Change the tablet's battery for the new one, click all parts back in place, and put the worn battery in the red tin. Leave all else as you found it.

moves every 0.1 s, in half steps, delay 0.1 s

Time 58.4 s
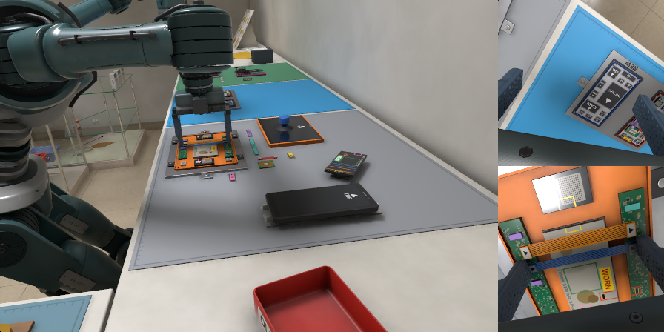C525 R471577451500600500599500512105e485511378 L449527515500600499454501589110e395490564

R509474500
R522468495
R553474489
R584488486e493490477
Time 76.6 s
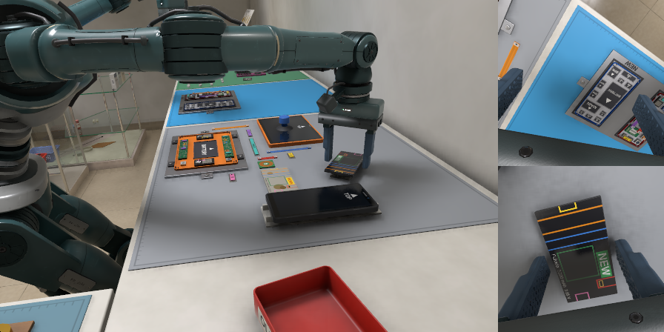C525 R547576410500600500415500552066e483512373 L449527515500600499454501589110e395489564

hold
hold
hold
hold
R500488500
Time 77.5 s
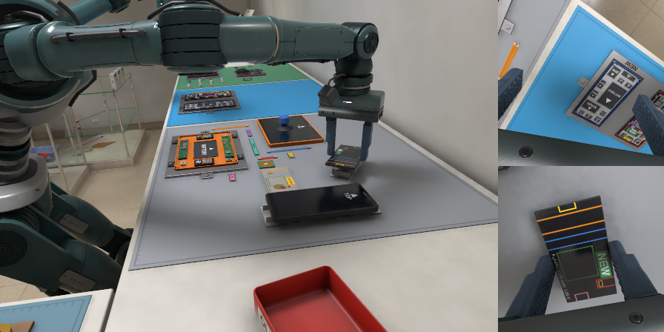C525 R547572410499600500413499548055e483510373 L449527515500600499454501589110e395489564

R484482506501442498500
R473486512501436498500
R461492517500434500500
R453496520500432500500
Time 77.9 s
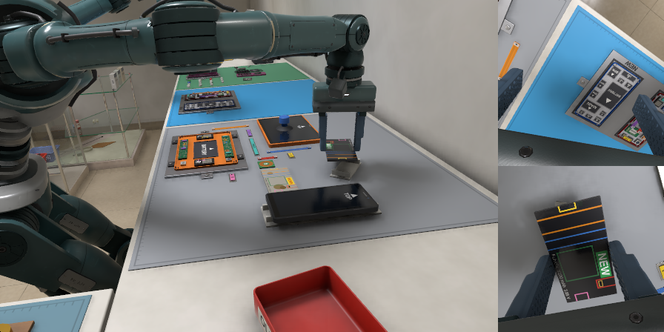C525 R543569413500600500400500507055e482508370 L449527515500600499454501589110e395489564

R448498522500434500500
R447498524500434500500
R447500524500434500500
R445500523500432500500
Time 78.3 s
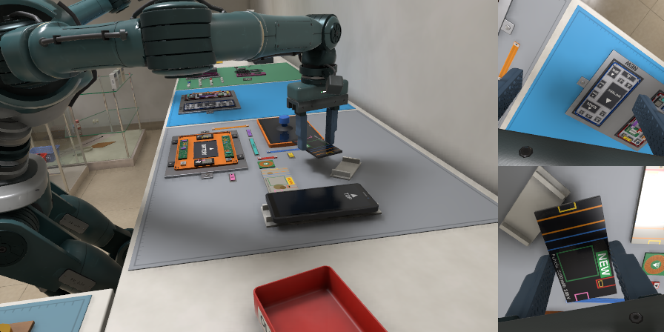C525 R532569418500600500410500457055e480508365 L449527515500600499454501589110e395489564

R445500523500432500500
R447500524500434500500e495494491
R445500523502434501500e495494491
R445498523502434501500e495496491
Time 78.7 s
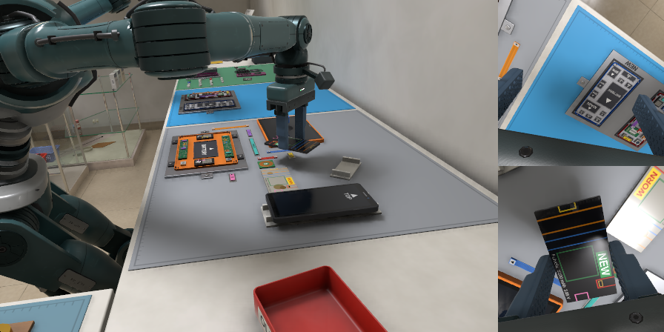C525 R520569424500600500443500418055e478508362 L449527515500600499454501589110e395489564

R447500524500434500500
R447500524500434500500
R445500523500432500500
R445500523500432500500
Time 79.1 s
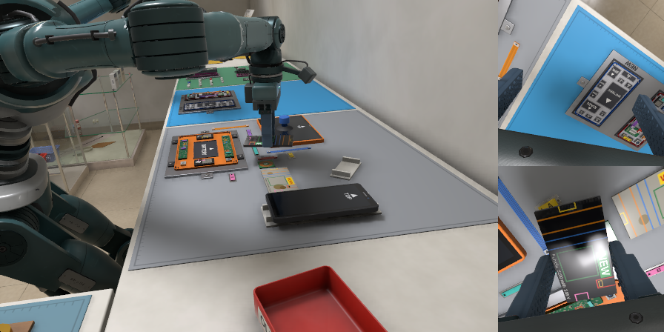C525 R508569429500600500491500400055e477508361 L449527515500600499454501589110e395489564

R447500524500434500500
R447500524500434500500
R447500524500432500500e505496509
R447500524501434503500e506494511
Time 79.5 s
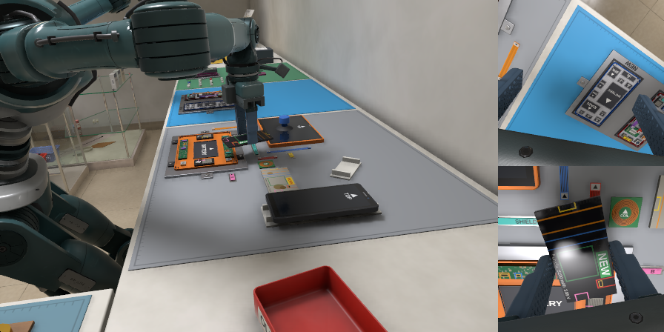C525 R496569435501600500542500409055e478508362 L449527515500600499454501589110e395489564

R447500524501434503500e507494514
R445500523500432500500
R447498524500434500500
R448500522500434500500
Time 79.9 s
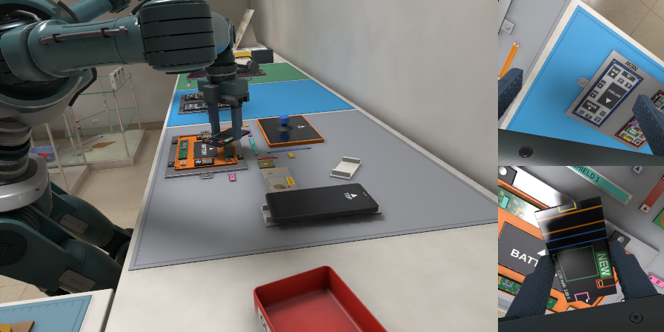C525 R484569440500600500581500442055e480507365 L449527515500600499454501589110e395489564

R448502522500432500500
R456508519500434500500
R467512515502436501500e507500519
R478516510502448501500
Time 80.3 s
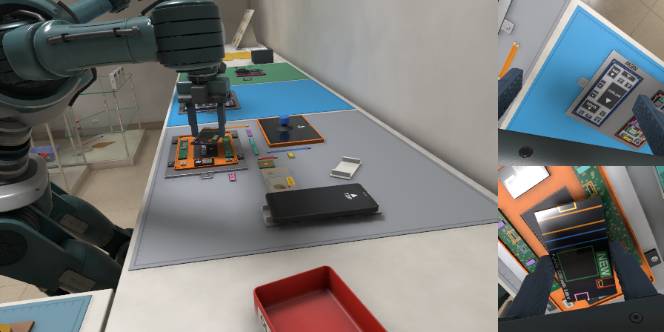C525 R474570445500600500599500489055e482508371 L449527515500600499454501589110e395489564

R489518506500464500500
R495518502500482500500
R500516500
R500512500500500500500
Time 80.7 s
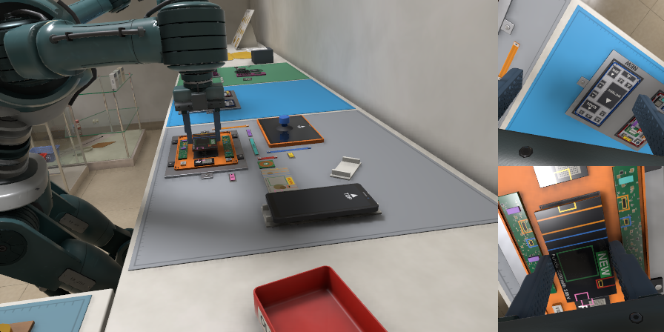C525 R472574446500600500599500512055e483509373 L449527515500600499454501589110e395489564

R500508500
hold
hold
hold
R503504499499500493500
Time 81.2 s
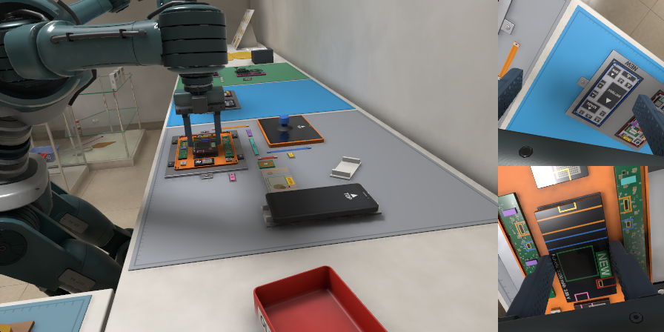C525 R472575446500600500599500512055e483510373 L449527515500600499454501589110e395489564

R503508497495500487500
R501508498496500489500
R500508500
R499506502
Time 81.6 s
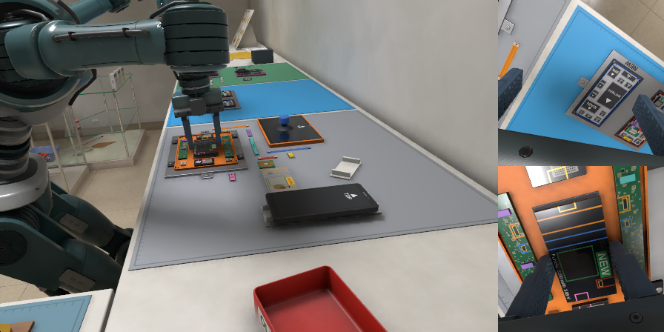C525 R472577446507600498599494512055e484510375 L449527515500600499454501589110e395489564

R497502503
R497502503501500503500
R497502501502500505500
R500504500501500507500
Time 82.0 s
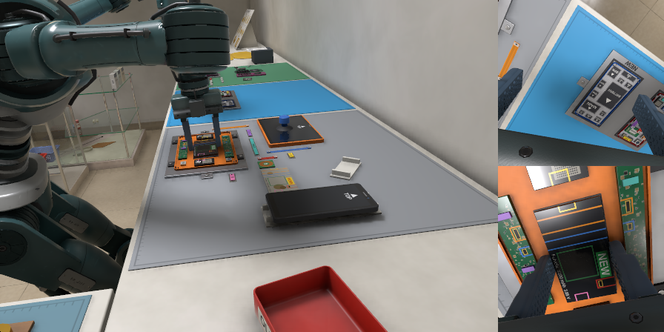C525 R472577447506600498599494512055e484510375 L449527515500600499454501589110e395489564

R500506500502500505500
R500508500
R500510500
hold
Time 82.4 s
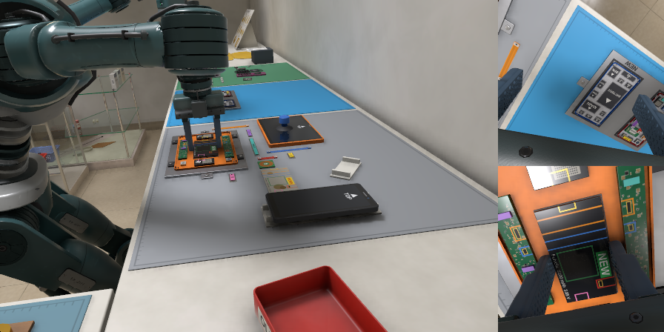C525 R472578446503600499599497512055e483511374 L449527515500600499454501589110e395489564

hold
R501504498
R501498498
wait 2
R500498500500500500510
R500498500500500500508
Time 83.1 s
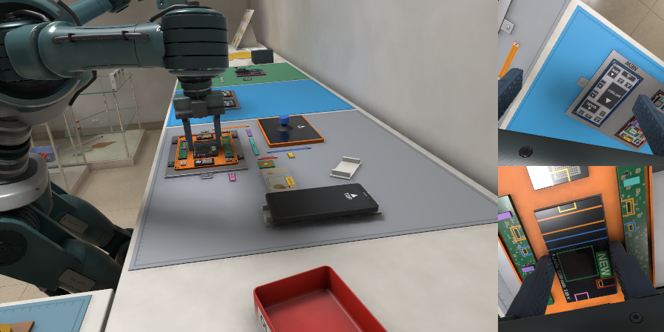C525 R472578446502600499599498512055e483511374 L449527515500600499454501589110e395489564

hold
hold
R500496500
R503482499
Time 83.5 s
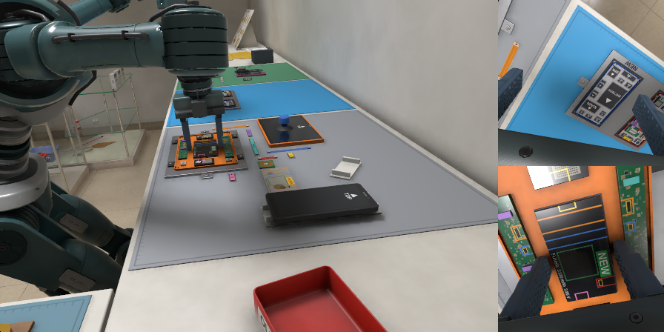C525 R472578446502600499599498512063e483511374 L449527515500600499454501589110e395489564

R508468497
R534468489
R560474479501500503489
R578486474
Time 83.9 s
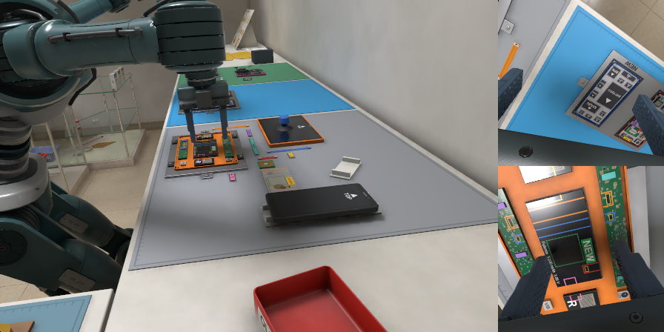C525 R477571445502600500599498512063e482508371 L449527515500600499454501589110e395489564

R588496472
R590500471e490496478
R586500471500500500500
R578502474
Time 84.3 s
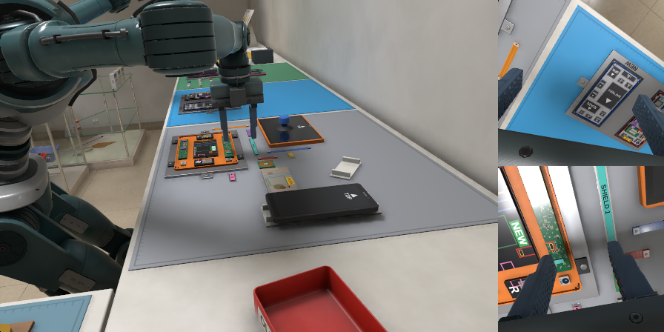C525 R496570438501600500599499512052e480508365 L449527515500600499454501589110e395489564

R565506479500500500500
R542512486
R520516494500500500500
R508512497
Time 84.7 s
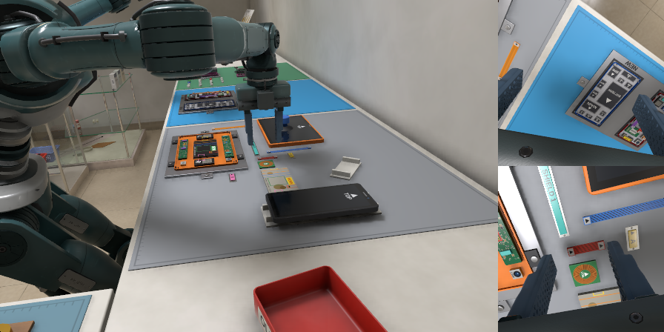C525 R508572433500600500599500512052e479509364 L449527515500600499454501589110e395489564

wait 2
R499500502
R500502500
R502512496
R502524492
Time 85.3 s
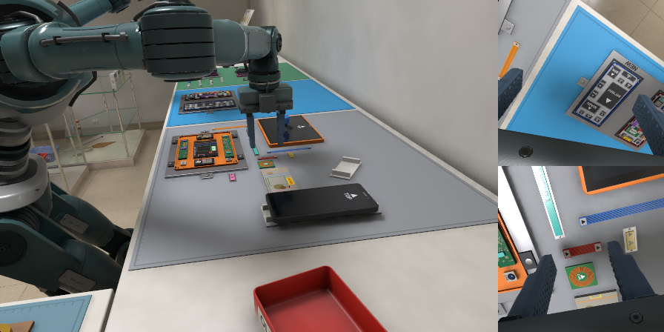C525 R508573433500600500599500512052e479510365 L449527515500600499454501589110e395489564

R501526494
R500522496
R501518498
R500512500
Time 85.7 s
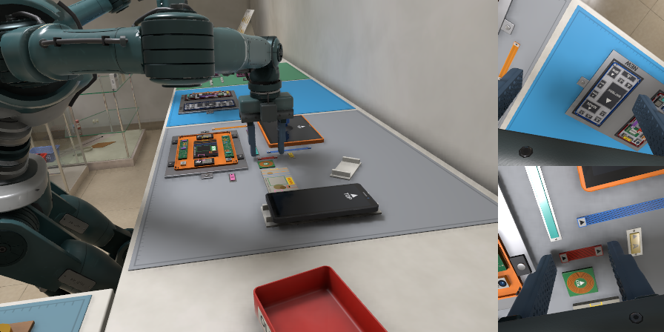C525 R508578432500600500599500512052e479511364 L449527515500600499454501589110e395489564

R500508500
hold
R500502500
R500502500500500500483
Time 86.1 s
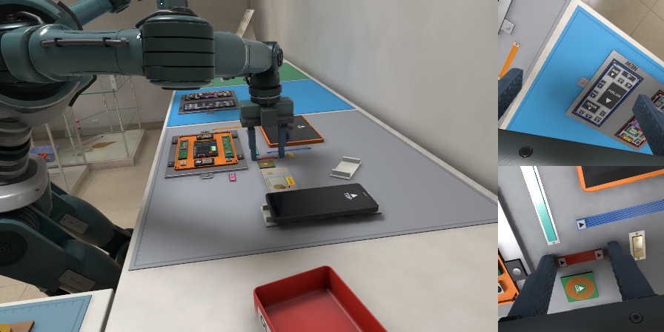C525 R508580432500600500599500512052e479512364 L449527515500600499454501589110e395489564

hold
hold
hold
hold
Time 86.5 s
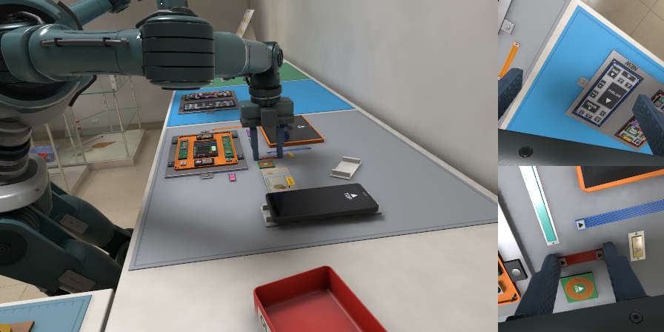C525 R509580432500600500599500512044e479512364 L449527515500600499454501589110e395489564

hold
R500484500
R495466502
R473454507
R446452513
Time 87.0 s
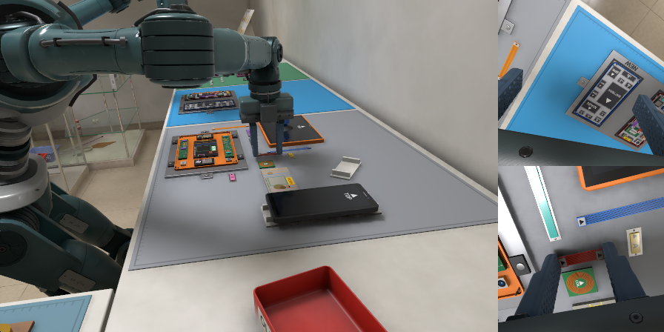C525 R508577432500600500599500512043e479511364 L449527515500600499454501589110e395489564

R420470516e495482491
R403492519
R407508521
R424516518
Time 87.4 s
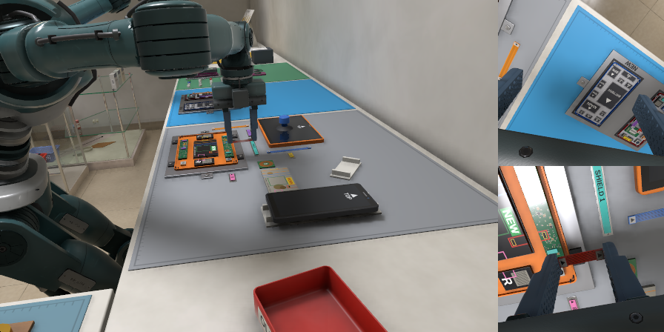C525 R492570436501600500599499512043e478508362 L449527515500600499454501589110e395489564

R453524511
R480528504
R495524502
R500516500
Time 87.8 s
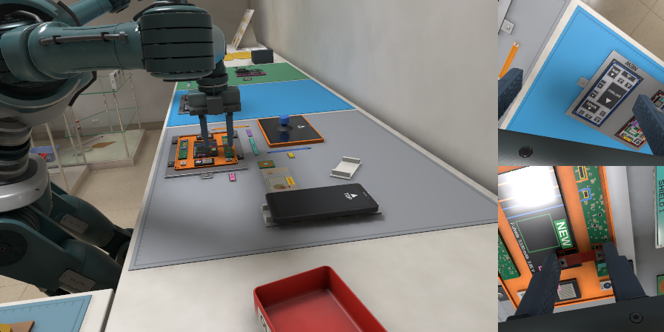C525 R481575439500600500599500512043e479510364 L449527515500600499454501589110e395489564

R500512500
R500512500
R500510500
hold
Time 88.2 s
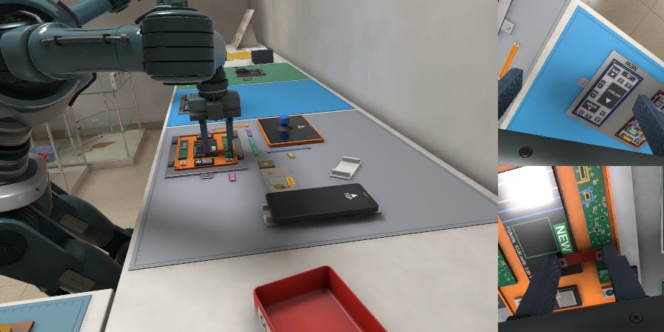C525 R481577439500600500599500512043e480511365 L449527515500600499454501589110e395489564

hold
R500504500
R500500500
R500498500
hold
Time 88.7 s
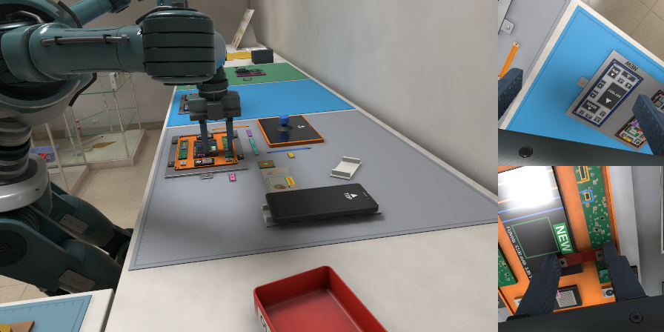C525 R481577439500600500599500512043e480511365 L449527515500600499454501589110e395489564

hold
R500498500500500500510
R500498500500500500509
hold
hold
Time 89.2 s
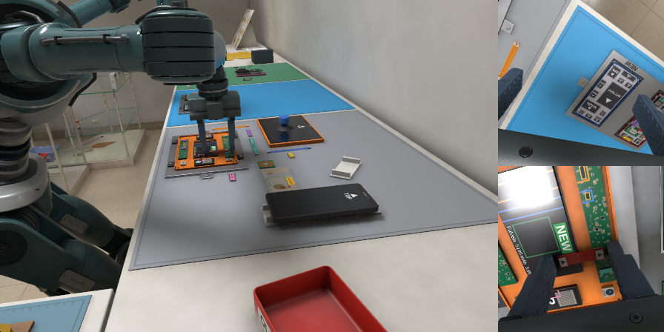C525 R481577439500600500599500512052e480511365 L449527515500600499454501589110e395489564

R501492498
R502476496
R507468479
R516472450
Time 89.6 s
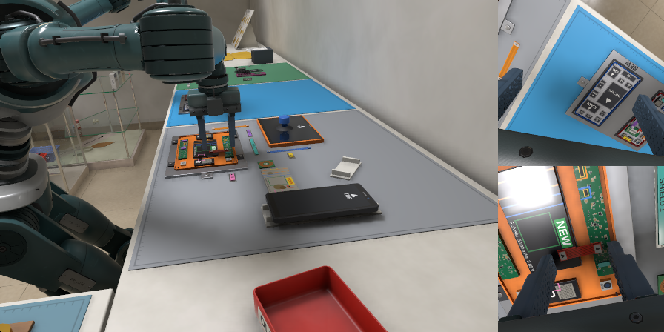C525 R481574438500600500599500512052e479510364 L449527515500600499454501589110e395489564

R523482427500500500471
R526494415
R527500418
R525504426
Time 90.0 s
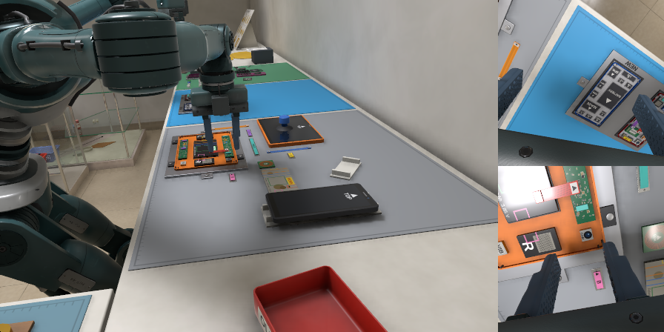C525 R486570422500600500599500512039e471510350 L449527515500600499454501589110e395489564

R519508445
R511514467
R505516485
hold
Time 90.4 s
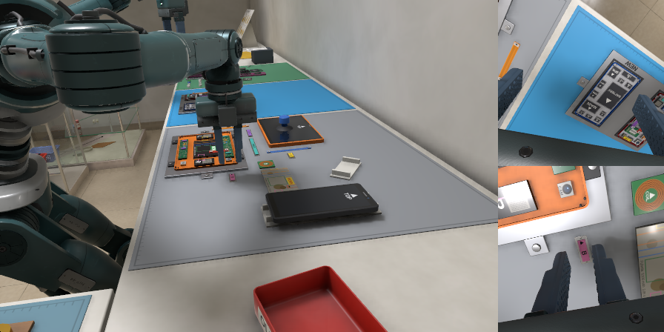C525 R489573411500600500599500512023e462512342 L449527515500600499454501589110e395489564

hold
hold
R500512496500500500488
R502524492
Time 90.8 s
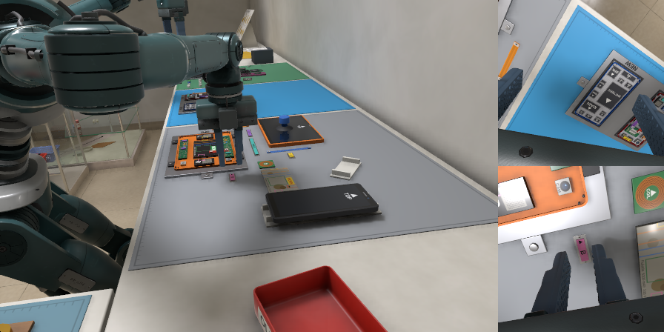C525 R489573411500600500599500512023e462512341 L449527515500600499454501589110e395489564

R502528492
R502524496
R500516500
R500510500
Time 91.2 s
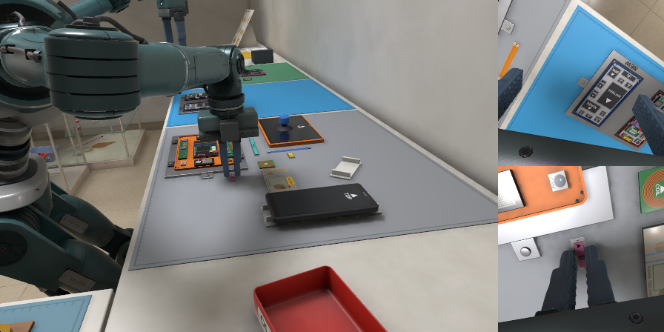C525 R489579410500600500599500512011e461513341 L449527515500600499454501589110e395489564

R500506500
R500506500
hold
hold
R500502500502500501489
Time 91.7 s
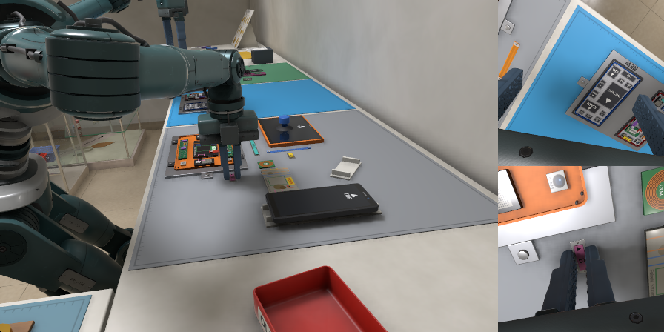C525 R489580409500600500599500512011e462513341 L449527515500600499454501589110e395489564

hold
hold
hold
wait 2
R500486500
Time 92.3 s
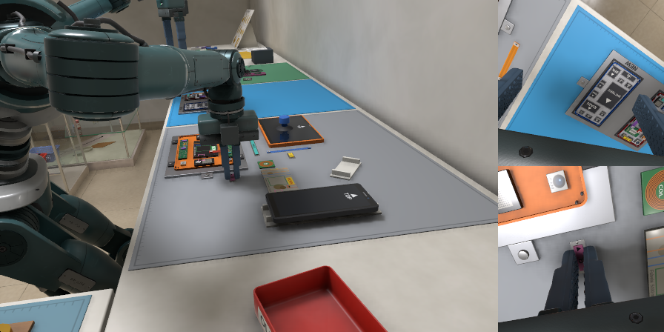C525 R489580410500600500599500512008e461513341 L449527515500600499454501589110e395489564

R497470503
R482456520e509484509 Le500500500
R464452541
R448468562498500499500
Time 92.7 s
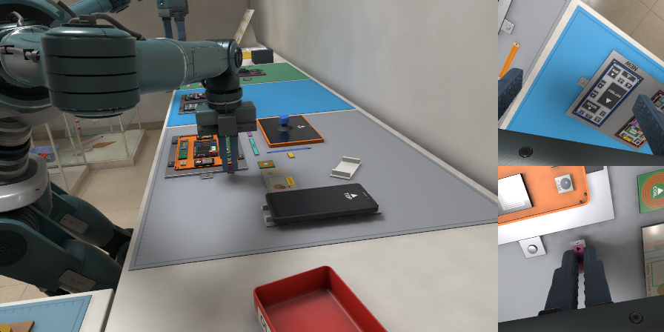C525 R488574411500600501599500512008e462512341 L449527515500600499454501589110e395489564

R435492574
R439508571
R449516558
R468522536
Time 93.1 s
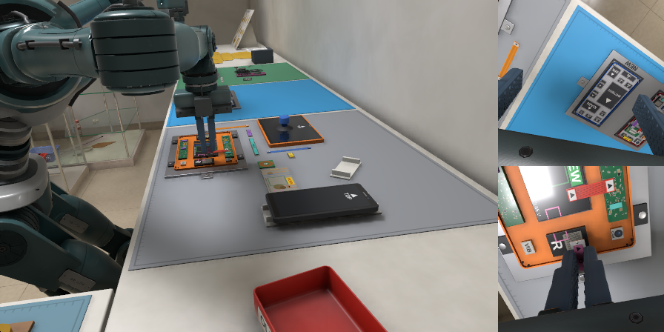C525 R475571426501600500599499512008e472510352 L449527515500600499454501589110e395489564

R486526516
R498522504
R500516500e501496503
R500514500e501500503
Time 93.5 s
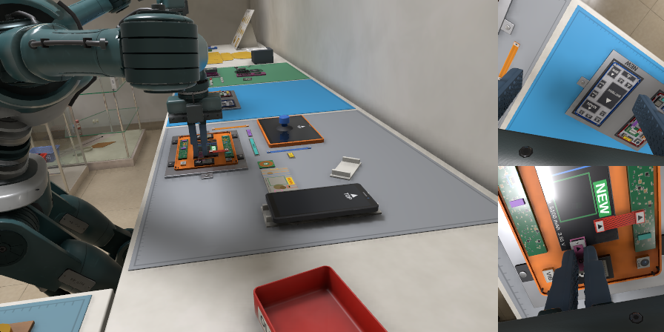C525 R471576431500600500599500512008e475511357 L449527515500600499454501589110e395489564

R500512500e501504503
hold
hold
hold
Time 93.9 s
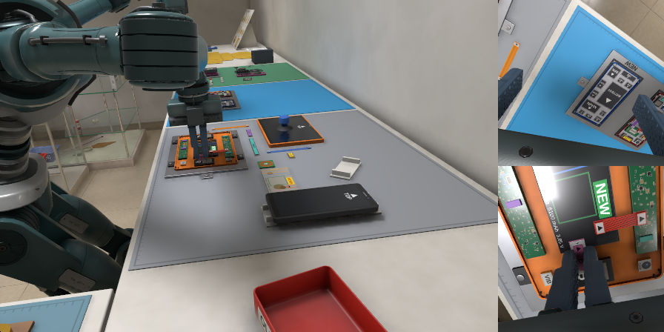C525 R471577431501600500599499512008e475511357 L449527515500600499454501589110e395489564

hold
R500504500
R500498500
hold
hold
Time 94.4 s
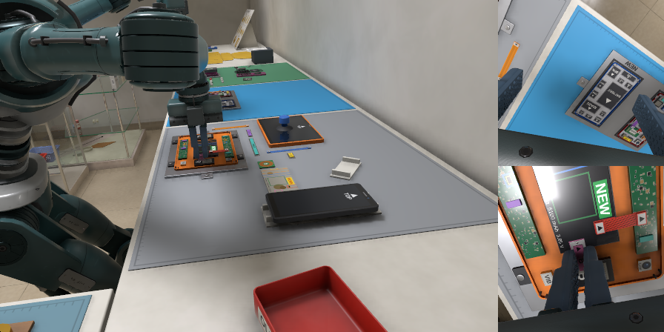C525 R471577431500600500599500512008e475511357 L449527515500600499454501589110e395489564

R500498500500500500515
hold
R500498500
hold
